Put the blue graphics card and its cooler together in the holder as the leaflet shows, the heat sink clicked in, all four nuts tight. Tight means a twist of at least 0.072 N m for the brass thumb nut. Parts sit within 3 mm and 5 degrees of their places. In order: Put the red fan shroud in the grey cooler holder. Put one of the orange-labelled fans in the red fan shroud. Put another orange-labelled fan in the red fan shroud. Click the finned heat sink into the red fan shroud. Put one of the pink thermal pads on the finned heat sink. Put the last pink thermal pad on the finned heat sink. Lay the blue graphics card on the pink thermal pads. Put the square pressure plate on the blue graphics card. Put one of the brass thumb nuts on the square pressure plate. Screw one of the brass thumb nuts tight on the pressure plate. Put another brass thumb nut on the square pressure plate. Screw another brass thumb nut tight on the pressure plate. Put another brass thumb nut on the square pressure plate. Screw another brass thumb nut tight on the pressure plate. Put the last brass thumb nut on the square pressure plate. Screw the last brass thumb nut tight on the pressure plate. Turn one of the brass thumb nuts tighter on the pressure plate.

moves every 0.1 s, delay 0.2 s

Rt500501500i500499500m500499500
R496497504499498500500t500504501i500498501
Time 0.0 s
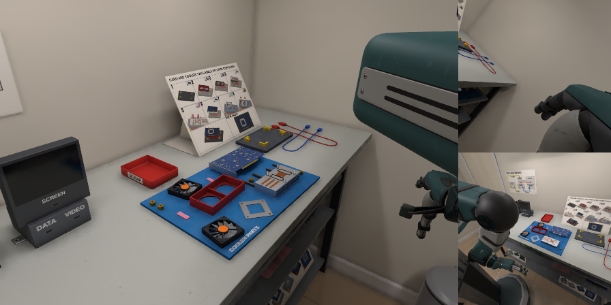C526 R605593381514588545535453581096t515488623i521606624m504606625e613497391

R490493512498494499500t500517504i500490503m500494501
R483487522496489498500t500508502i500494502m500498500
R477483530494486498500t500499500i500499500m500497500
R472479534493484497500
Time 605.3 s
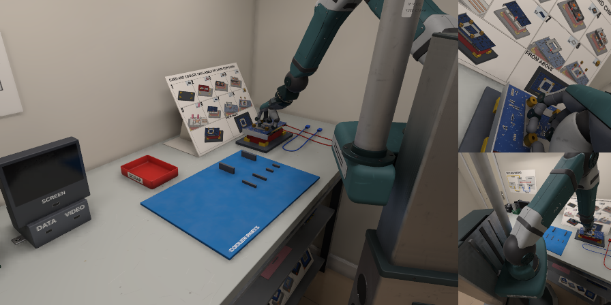C526 R539603519500600501450499587000t510537606i525555608m507544570e581478453

Rt507504498i496496497
Rt507504497i496496497
hold
Rt506505497i498495497
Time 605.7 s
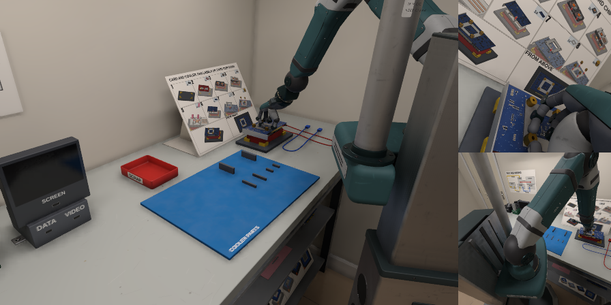C526 R539603519500600501450499587000t513535607i522557609m507544570e581478453

Rt503499500i498500500
Ri499502499
Rt502497499i499505499
Rt500498499i501504499
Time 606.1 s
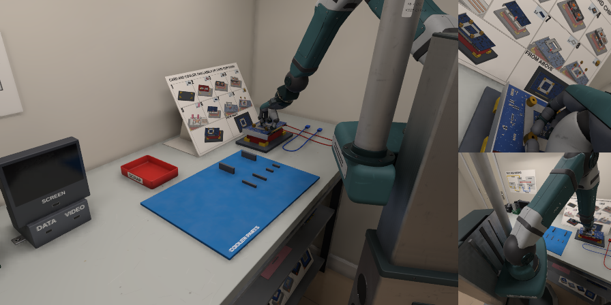C526 R539603519500600501450499587002t517534606i518558608m507544570e581478453

Rt496499500i504502500
Rt491501500i508499500
Rt489502500i509496500
Rt493502500i506495500
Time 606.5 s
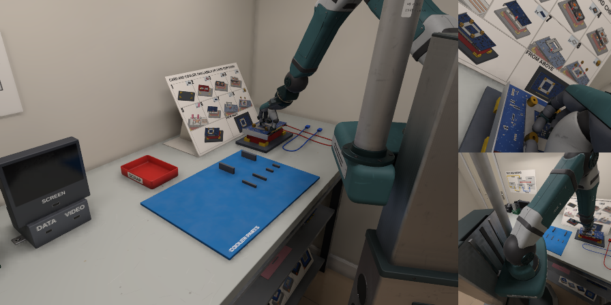C526 R539604519500600501450499587006t517532605i519562608m507544570e581478453

Rt498504500i501494499
Rt503506499i497493498
Rt505508499i495493498
Rt505505499
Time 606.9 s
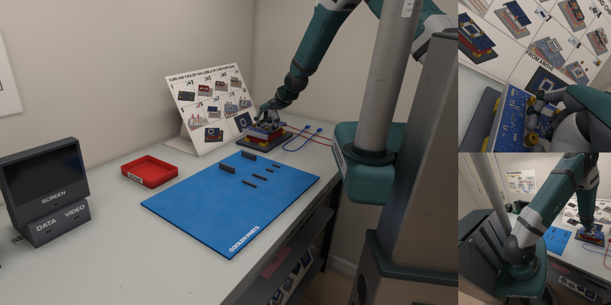C526 R539604519500600501450499587002t508534606i528557608m507544570e581478453

Rt505504499
Rt506504498i497496498
Rt506504497i497496497
Rt507504497i497496497
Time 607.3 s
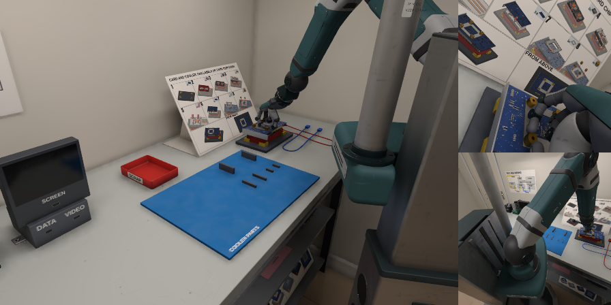C526 R539603519500600501450499587000t510536607i525555608m507544570e581478453

Rt507504497i497496497
Ri497496497
Rt506505497i497495497
hold
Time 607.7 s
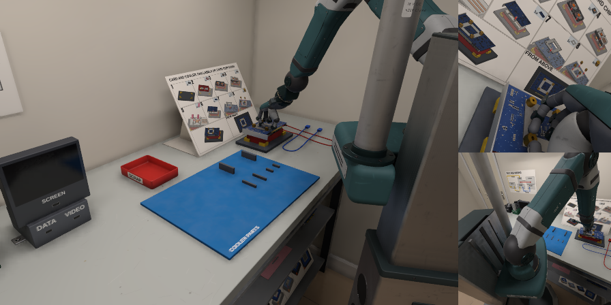C526 R539603519500600501450499587001t514535606i522557608m507544570e581478453

Rt503499500i498501500
Rt503498500i500504500
Rt502497500
Rt498498500i503503500
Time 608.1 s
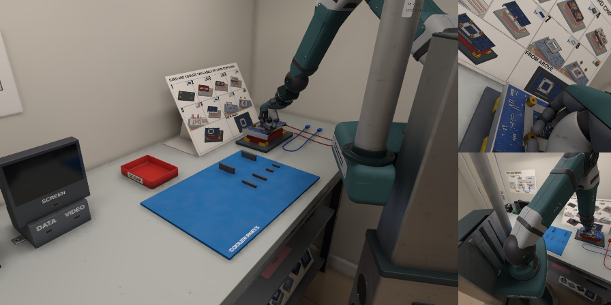C526 R539603519500600501450499587002t517534606i518558608m507544570e581478453

Rt493500500i507500500
Rt489502500i509497499
Rt490502500i507496499
Rt496503500i503495499
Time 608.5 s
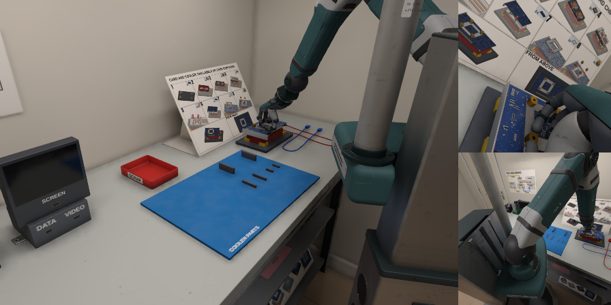C526 R539604519500600501450499587006t516532606i521562608m507544570e581478453

Rt501505499i498494499
Rt505508498i496493498
Rt506506499i496494498
Rt505504499
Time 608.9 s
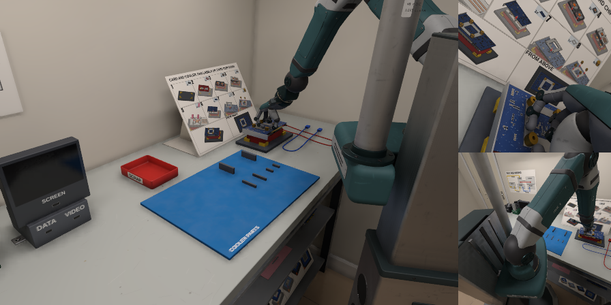C526 R539604519500600501450499587000t508535606i528556607m507544570e581478453

Rt505504498i496496498
Rt506504498
Rt507504497i496496497
Rt507504497i496496497
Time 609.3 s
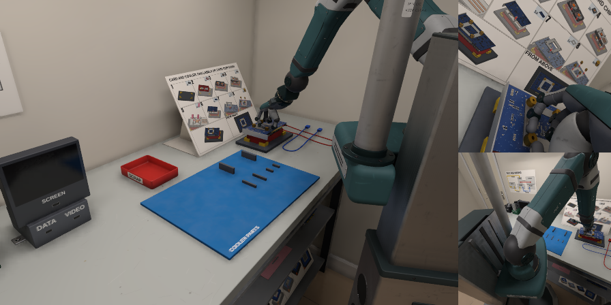C526 R539603519500600501450499587000t510536607i525555608m507544570e581478453

Rt507505497
Rt506505497i497495497
Rt506505498i499495497
Rt504499500i499500499
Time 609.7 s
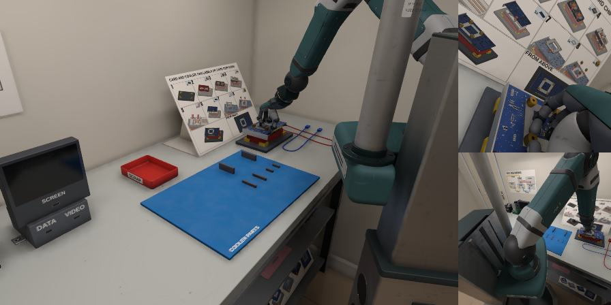C526 R539603519500600501450499587001t514535606i520557609m507544570e581478453

Rt503498499i499503499
Rt502497499i499505499
Rt499498500i501504500
Rt495499500i505501500
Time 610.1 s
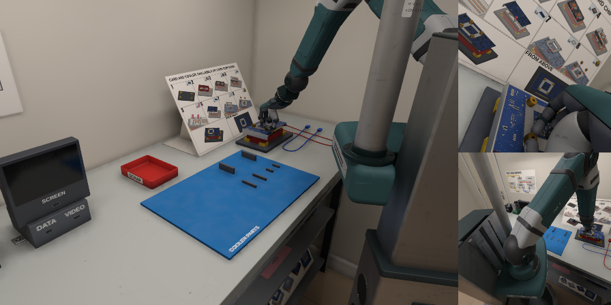C526 R539603519500600501450499587003t518534606i518558608m507544570e581478453

Rt491501500i509498500
Rt490502500i509496500
Rt493503501i505496500
Rt499505500i500494499
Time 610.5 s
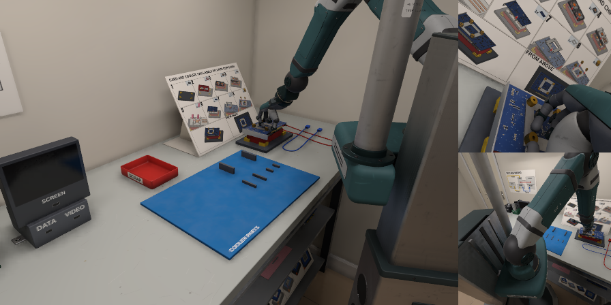C526 R539604519500600501450499587006t514532605i523561608m507544570e581478453

Rt504507499i496493498
Rt505507498i495493498
Rt505504499
Ri497496498
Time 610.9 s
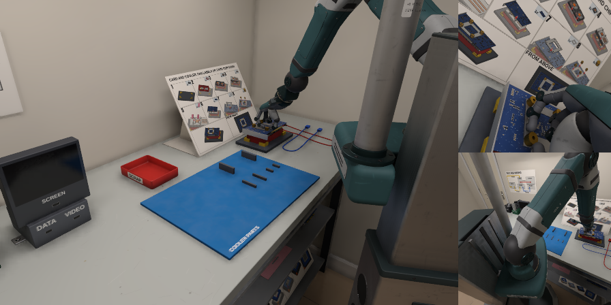C526 R539604519500600501450499587000t509537606i526555607m507544570e581478453

Rt506504498
Rt507504497i497496497
Rt508504497i496496497
Rt509504497
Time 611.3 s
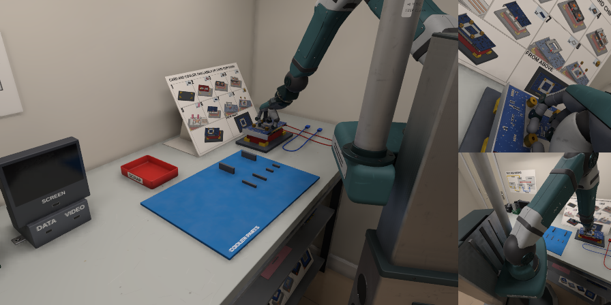C526 R539603519500600501450499587000t509536607i524556608m507544570e581478453

Ri497495497
Rt507505497i498495497
Rt506505497
Rt504503498i500496497
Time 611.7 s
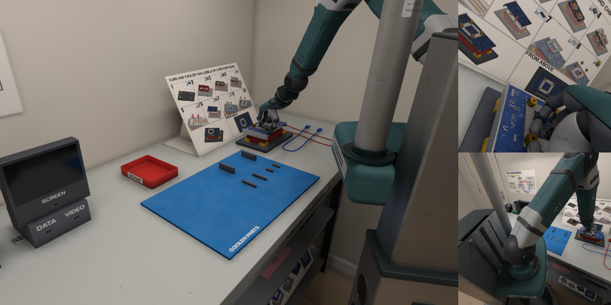C526 R539604519500600501450499587001t514535606i520558609m507544570e581478453

Rt504500499i500501499
Rt503497500i499504500
hold
Ri500503500
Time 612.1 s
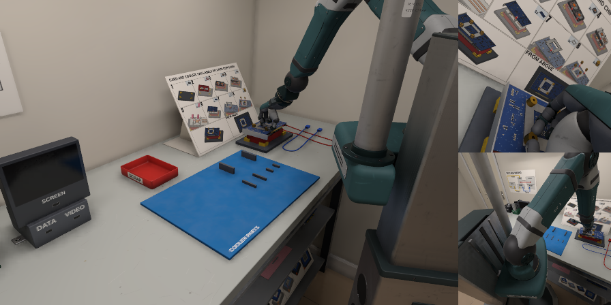C526 R539604519500600501450499587002t516534606i518558608m507544570e581478453

Rt500499500
Rt499500500
Rt500500501
Rt500499500i500501500m500500502
Rt499499500m499499504
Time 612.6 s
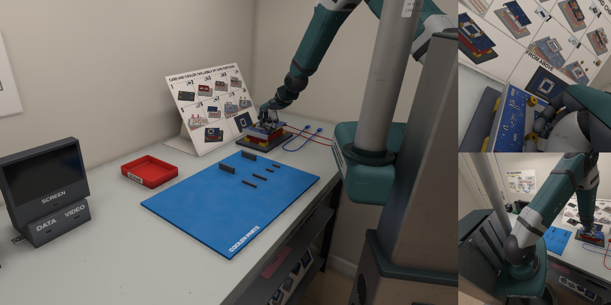C526 R539604519500600501450499587007t518531606i518562608m507544570e581478453

Rt499499500
R501495500t499496500i499504499
R500484501499500500500m500500501
R500479507499501500500i499503500
R498482518499502500500
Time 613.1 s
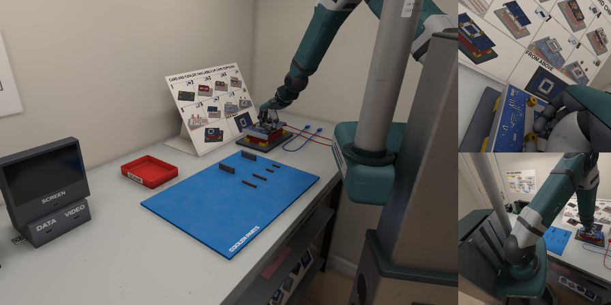C526 R539603519500600501450499587009t518530606i518564608m506543574e581478453

R496490530
R495496537500502500500
R495499536500502500500
R496500530500502500500
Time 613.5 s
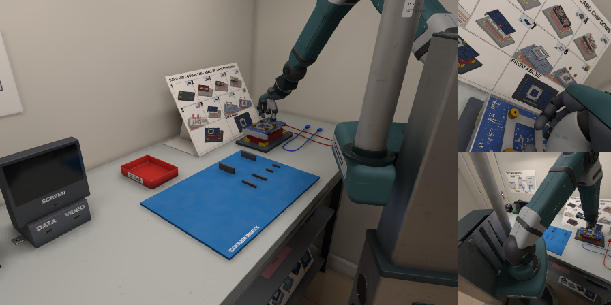C526 R538596525500600500452500588013t517527606i517567608m506543574e583477452

R498500521
R500500511
hold
hold
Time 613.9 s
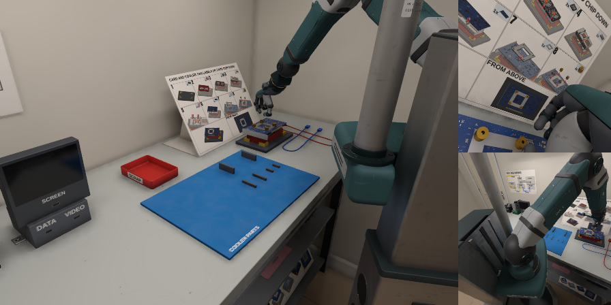C526 R536596538500600499454501589013t517527606i517567608m506543574e582483458

hold
R500509501
R500517501501500501500
R500520500
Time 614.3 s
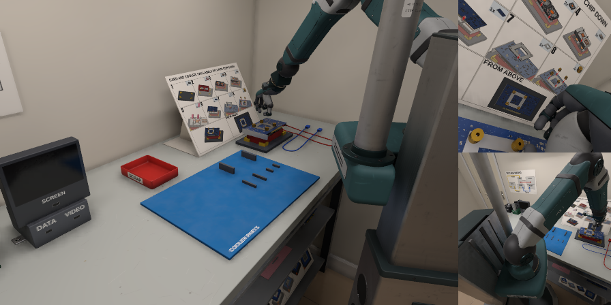C526 R536596539500600500454501589013t517527606i517567608m506543574e582483458

R500515500
R500509500500500500500
R500503500
hold
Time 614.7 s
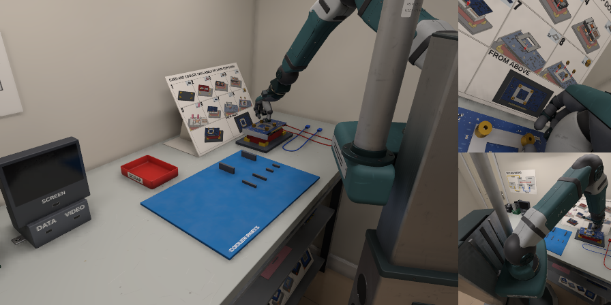C526 R536603539500600500455500589013t517527606i517567608m506543574e581487460

hold
Rt500505500i500495500
hold
Ri500495500
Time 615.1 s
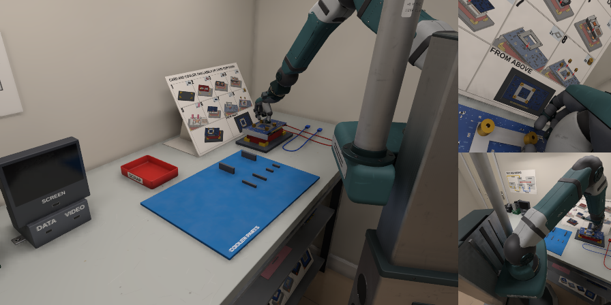C526 R536604539500600500455500589013t517527606i517567608m506543574e580488461

Ri501495500
Rt500501500i501495500
Rt500501500i501495500
Rt500503500i500495500
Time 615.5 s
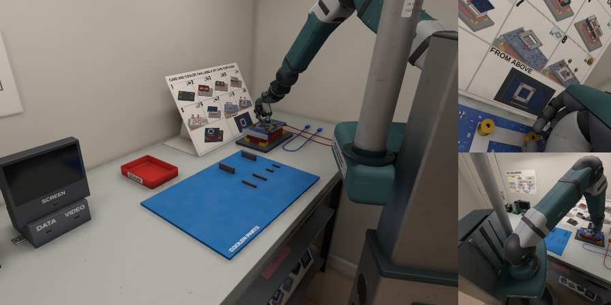C526 R536604539500600500455500589005t517532606i518561608m506543574e580488461

Rt500504500i500499499
Rt500500499i500498498
Rt501502498i501496497m500500498
Rt501502498m500500497
Rt501503498i501495498m500500497
Rt500503499m500500497
Rm500500497
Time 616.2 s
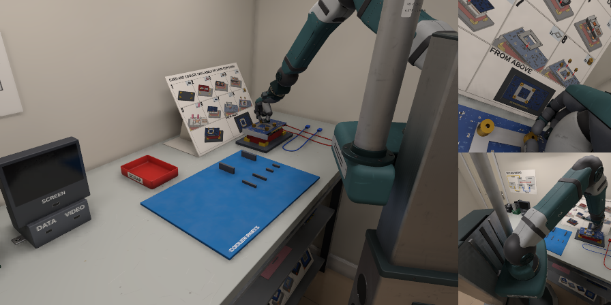C526 R536604539500600500455500589002t518534606i519557608m506543572e580488461

Rm500500497
Rm500500497
hold
Rm500500497
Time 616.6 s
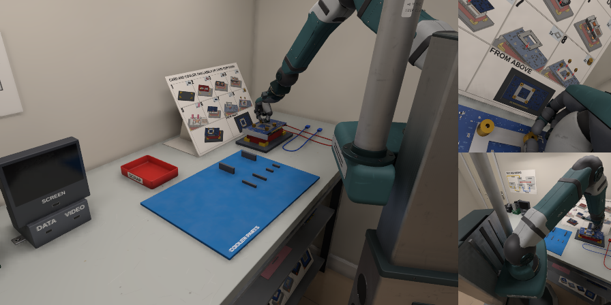C526 R536604539500600500455500589002t518534606i519557608m506544569e580488461

hold
Rm500500497
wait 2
Rm500501499
hold
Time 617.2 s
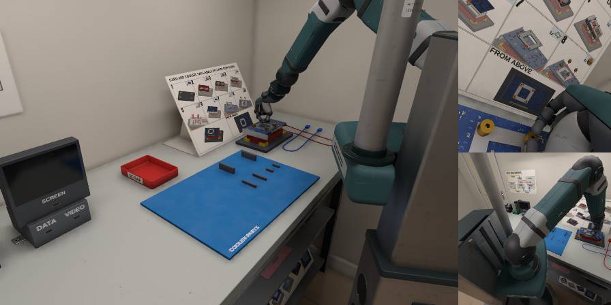C526 R536604539500600500455500589002t518534606i519557608m506544564e580488461

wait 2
Ri500499499m500500501
Rt500498500i500504500m500500502
Rt499498500i501505500m500499503
Rt496498500i504503500m500499503
Rt493500500i508500500m500500503
R501500501t491502500i509497500
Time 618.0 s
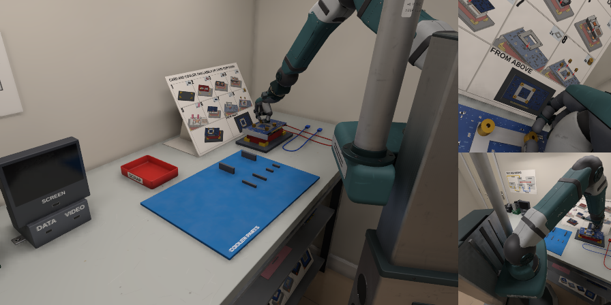C526 R536604539500600500455500589005t517532606i519561608m506544565e580488461

Ri506496500m500500502
R501500500t498504500i501495500
Rt503506499i497493498
Rt505508498i495492497m500500501
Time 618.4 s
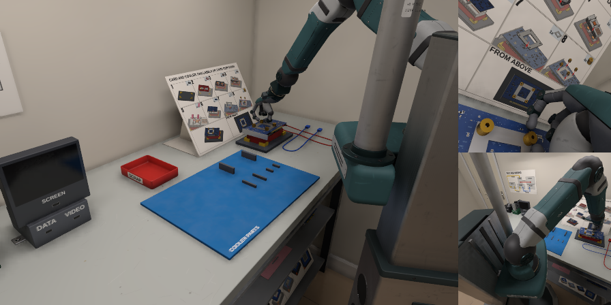C526 R536604539500600500455500589003t508534606i528558608m506544568e580488461

Rt505505499i496494498
Ri496495498
Rt505503498
Rt506503498i496496497
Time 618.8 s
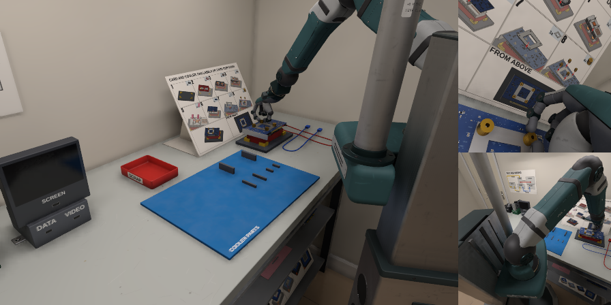C526 R536604539500600500455499589000t510537606i526555609m506544569e581488461

Rt508503498i496496497
Ri496496497m500500501
R500500499t508504498i496495497
Rt508504497
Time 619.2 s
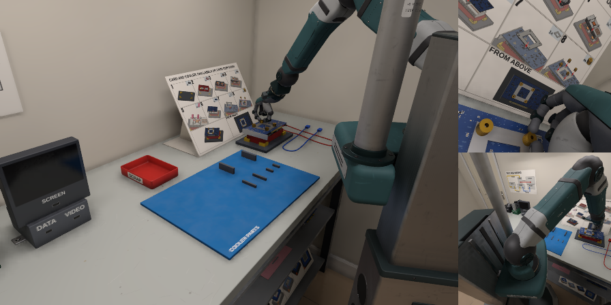C526 R537604539500600500455500589000t511536606i522557609m506544569e581488461

hold
R498500498t506498500i499502500
Rt506497500i499505500
Rt505497500i499505500
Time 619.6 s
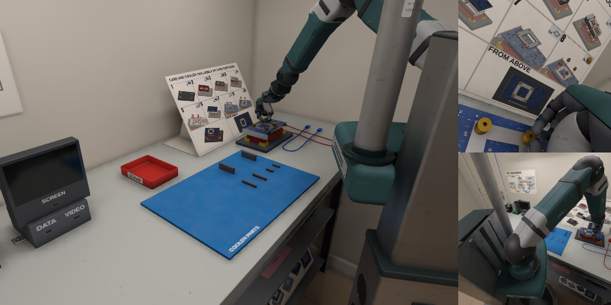C526 R537604540500600500455500589000t513535606i518557608m506544570e581488461

Rt499498500i502503500
Rt493499500i506500500
R502500501t490501500i510497500
Rt490502500
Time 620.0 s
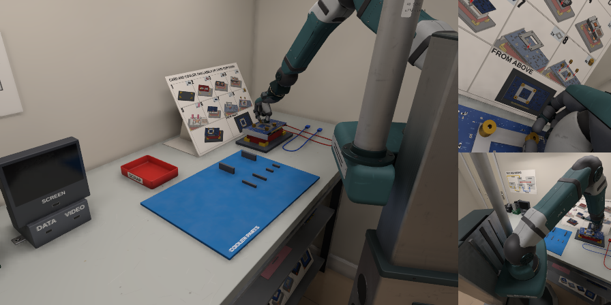C526 R536604539500600500454500589006t517532606i519562608m506544570e580488461

Rt496503500i504495499
Rt501506499i499494498
Rt505508498i496492497
Rt506506499i496494498
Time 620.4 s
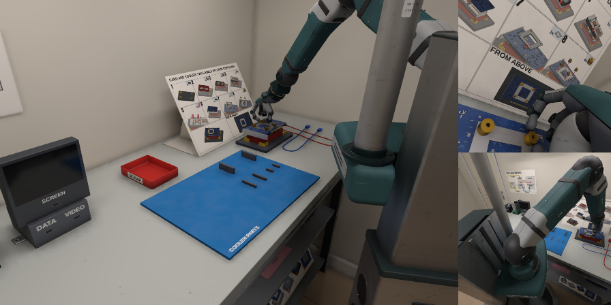C526 R536604539500600500455500589002t508534606i528557608m506544570e580488461

hold
Ri496496498
Rt506503498i496496497
Rt507503498i495496497
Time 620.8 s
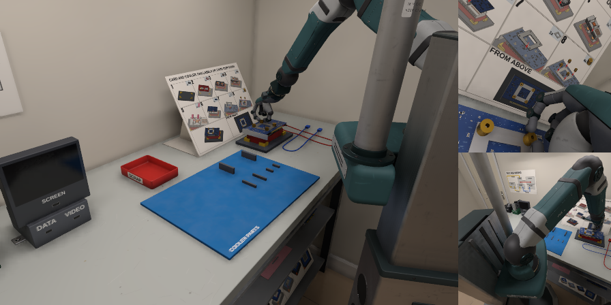C526 R536603539500600500455499589000t510537607i526555608m506544570e581488461

Rt508503498
Rt508503497i496495497
Rt508504497
Rt508504497
